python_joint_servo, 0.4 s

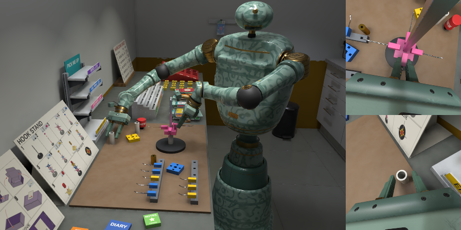R joints 53 52 -64 65 -95 34 -40, 625 -385 854, 64 31 -70, 44 -90 0, 45. L joints 83 2 -101 103 70 -79 -93, 396 -133 932, 35 -36 -87, -72 -69 0, 13. Torso joints 357. Base. Camera 1326 878 1549, -61 -69 -38, -75 66 0
right.servo_j([0.925, 0.909, -1.109, 1.143, -1.665, 0.594, -0.699])
right.gripper.move(0.045)
left.servo_j([1.446, 0.038, -1.765, 1.798, 1.217, -1.383, -1.628])
left.gripper.move(0.013)
torso.move(0.357)
base.move(0.000, 0.000, 0.000)

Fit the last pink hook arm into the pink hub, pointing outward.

right.servo_j([0.925, 0.909, -1.110, 1.143, -1.667, 0.593, -0.695])
left.servo_j([1.440, 0.037, -1.769, 1.793, 1.209, -1.377, -1.630])
left.gripper.move(0.000)
